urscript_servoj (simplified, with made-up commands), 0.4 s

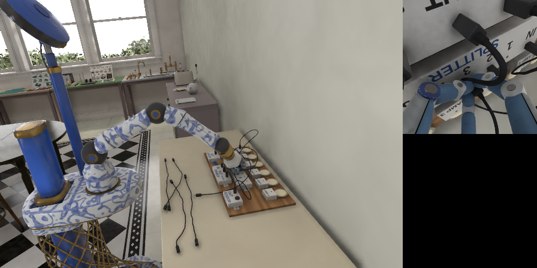R joints 0 57 -10 73 63 41 -96, 737 51 51, 43 44 -79, 55 57 61, 2, tips 0 -3 142, 11 4 146, -12 4 146. Torso joints 567. Base. Camera 417 -1109 750, 11 92 -38, 98 -15 -9
servoj([-0.0001, 1.0032, -0.1762, 1.2729, 1.0982, 0.7187, -1.6688])
rq_move(252)
set_thumb([0.000, -0.003, 0.142])
set_index([0.011, 0.004, 0.146])
set_middle([-0.012, 0.004, 0.146])
set_torso([0.567])
set_base([0.000, 0.000, 0.0000])

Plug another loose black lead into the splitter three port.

servoj([-0.0018, 0.9950, -0.1804, 1.2756, 1.0896, 0.7261, -1.6585])
rq_move(216)
set_thumb([0.000, -0.021, 0.147])
set_index([0.017, 0.010, 0.147])
set_middle([-0.017, 0.010, 0.147])
